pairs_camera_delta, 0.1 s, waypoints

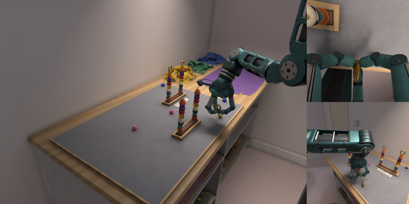R 271 45 940, -2 86 51, 85 -25 47, 12, tips 0 -16 136, 11 6 136, -13 7 136. Base. Camera 510, 2 -90 -44

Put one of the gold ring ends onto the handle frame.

position x=-3 y=-71 z=-35 rotation rx=-0.3 ry=-1.2 rz=-0.4 grip=-12 thumb thumb_x=+0 thumb_y=+2 thumb_z=-2 index index_x=-5 index_y=-3 index_z=-3 middle middle_x=+4 middle_y=-3 middle_z=-3 | base forward=+1 left=+0 turn_left=+0.0
